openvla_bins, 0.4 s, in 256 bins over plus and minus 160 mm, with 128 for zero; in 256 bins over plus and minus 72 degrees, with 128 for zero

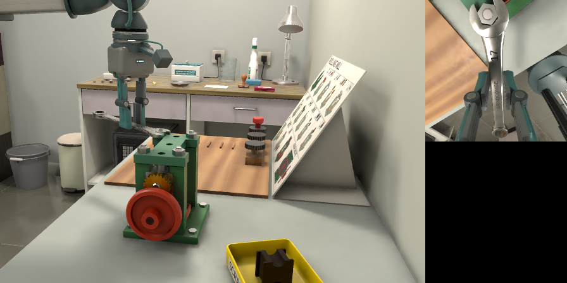R -151 -43 752, -4 96 27, -68 18 -71, 18. Base. Camera 336, 3 -96 -28

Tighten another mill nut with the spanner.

143 125 139 127 155 135 0 128 128 128
